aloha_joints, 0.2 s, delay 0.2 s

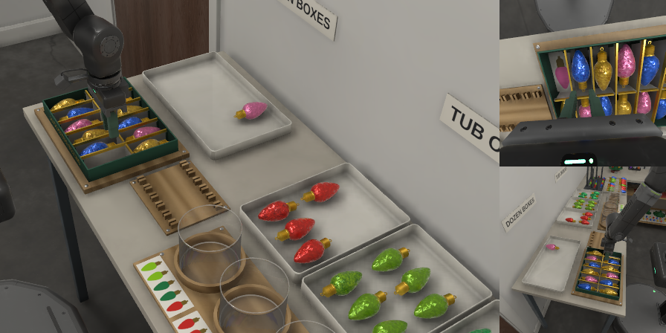R joints -12 45 113 0 22 -166, 423 12 836, 0 0 -100, 3 100 0, 22. Torso joints 490. Base. Camera 54 -1092 1722, 42 63 -66, 85 -53 4
[-0.215, 0.779, 1.975, -0.005, 0.386, -2.891, 0.20, 0.490, 0.000, 0.000, 0.000]

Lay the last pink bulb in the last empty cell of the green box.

[-0.164, 0.769, 1.774, -0.003, 0.598, -2.285, 0.35, 0.490, 0.000, 0.000, 0.000]
